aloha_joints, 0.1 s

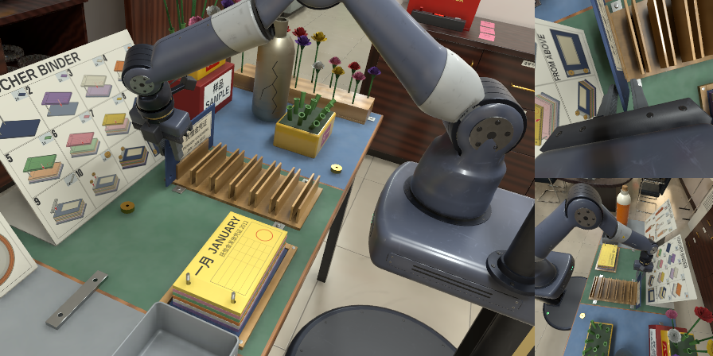R joints -17 63 58 -21 67 -63, 617 96 90, 0 -35 -94, -100 0 0, 26. Torso joints 509. Base. Camera 158 784 621, 26 -77 -58, -91 -40 11
[-0.301, 1.093, 1.019, -0.369, 1.166, -1.105, 0.23, 0.509, 0.000, 0.000, 0.000]

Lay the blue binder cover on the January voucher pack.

[-0.301, 1.094, 1.016, -0.369, 1.169, -1.106, 0.00, 0.509, 0.000, 0.000, 0.000]
